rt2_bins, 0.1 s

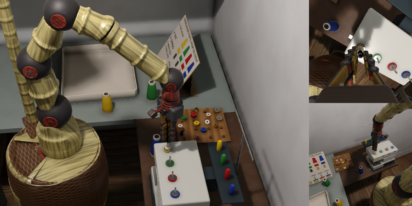R 394 -211 292, -1 1 -100, 22 -98 -1, 14. Base. Camera -168 -1185 1521, 33 65 -69, 89 -46 0

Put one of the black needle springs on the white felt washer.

0 128 128 126 128 128 128 232 128 128 128
